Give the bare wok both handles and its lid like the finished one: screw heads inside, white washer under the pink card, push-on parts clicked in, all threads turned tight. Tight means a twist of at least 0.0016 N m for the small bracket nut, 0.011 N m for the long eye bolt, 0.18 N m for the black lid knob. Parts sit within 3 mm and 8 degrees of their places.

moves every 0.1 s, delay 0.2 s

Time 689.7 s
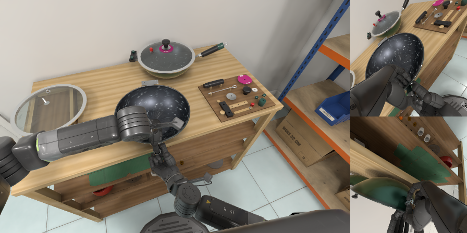C552 R487638327464463585467591526003t513534606i524559608m506544573r490541565l478540558e579627247 L486633323510597479499479402034t515478624i521427625m504431625r488432621l472430609e405587286 E490552

Rt501505499i498495499r500500501
Rt502506499i496495499m500500501r500500501
Rt503504499
Rr500500501
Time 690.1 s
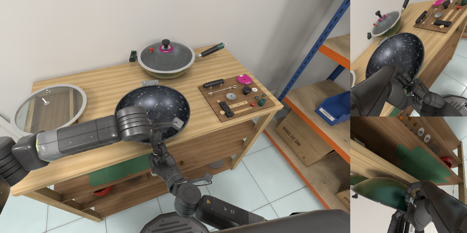C552 R487638327464463585467591526000t511537606i526553607m506545575r490541566l479540560e579627247 L486633323510597479500479402034t515479624i521427625m504431625r488432621l472430609e404587286 E490552

Rt502502499i498499499m500500501l500500501
Rt503502499
Rt504501499i498499499
Rt505501499i498499499
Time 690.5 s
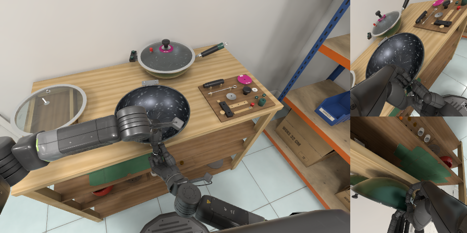C552 R487638327464463585467591526000t512538606i523552608m506545576r490541567l479540561e579627247 L485633323510597479500479402034t514478624i521427625m504431625r488432621l472430609e404587286 E490552

Ri497499499 Lt501493499
Rt504502499
Lm500502500
Rt502499500i499503500 Lt502492499
